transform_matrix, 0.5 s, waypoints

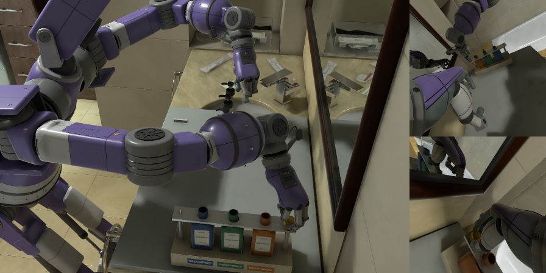R 667 -156 176, 0 -1 -100, 53 -85 1, 19, tips 13 28 125, 24 63 125, 7 62 126, -10 43 56. L 519 204 277, 0 1 -100, -35 94 1, 32, tips 16 -15 109, 16 -79 109, 6 -44 74, -10 -40 66. Base. Camera 570 -843 921, -12 79 -60, 99 15 0
right matrix: 0.849 0.529 0.003 0.667 0.529 -0.849 -0.006 -0.156 -0.001 0.006 -1.000 0.176; gripper: 0.019; thumb: 0.013 0.028 0.125; index: 0.024 0.063 0.125; middle: 0.007 0.062 0.126; ring: -0.010 0.043 0.056
left matrix: -0.938 -0.346 -0.004 0.519 -0.346 0.938 0.005 0.204 0.002 0.006 -1.000 0.277; gripper: 0.032; thumb: 0.016 -0.015 0.109; index: 0.016 -0.079 0.109; middle: 0.006 -0.044 0.074; ring: -0.010 -0.040 0.066
base: 0.000 0.000 0.000

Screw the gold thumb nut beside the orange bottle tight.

right matrix: 0.290 0.957 0.001 0.667 0.957 -0.290 -0.004 -0.156 -0.004 0.002 -1.000 0.179; gripper: 0.034; thumb: 0.014 0.021 0.124; index: 0.024 0.071 0.125; middle: 0.007 0.072 0.125; ring: -0.010 0.042 0.059
left index: 0.015 -0.079 0.109; ring: -0.010 -0.040 0.065
